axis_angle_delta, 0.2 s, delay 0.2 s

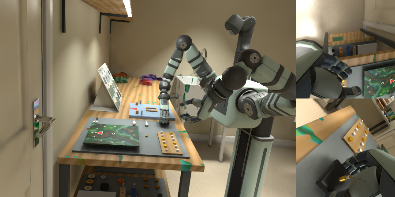R 346 -188 42, 1 0 -100, 23 97 0, 51, tips 13 7 105, 18 71 105, 3 71 105, -11 71 102. L 469 341 265, 57 -79 -24, 14 -19 97, 25, tips 12 -20 105, 18 -58 105, 3 -58 106, -10 -58 102. Base. Camera 801 1103 500, -25 -94 -24, -97 24 9

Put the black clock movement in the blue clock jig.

right position: 0.0 -3.9 5.6; rotation: -0.10 -0.04 0.99 0.5; gripper: 3.6; thumb: 0.0 2.3 -0.3; index: 0.0 -1.3 -0.1; middle: 0.0 -0.7 -0.1; ring: 0.0 -0.3 0.0
left position: -0.1 0.1 0.0; thumb: 0.0 0.0 0.0; index: 0.0 0.0 0.0; middle: 0.0 0.0 0.0; ring: 0.0 0.0 0.0
base: 0.0 0.0 0.0
